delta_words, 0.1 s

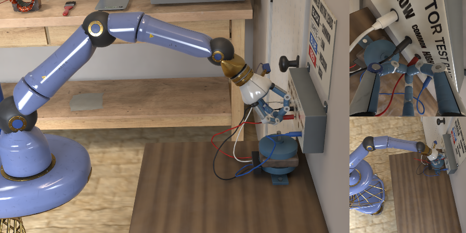R 253 703 1219, 65 74 -15, 26 -41 -87, 1, tips 0 -9 132, 5 3 128, -7 7 133. Base. Camera 885, -3 49 87, 100 6 0

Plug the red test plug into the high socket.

R right 6 tipaway 0 open 10t500518485i483490484m523484475
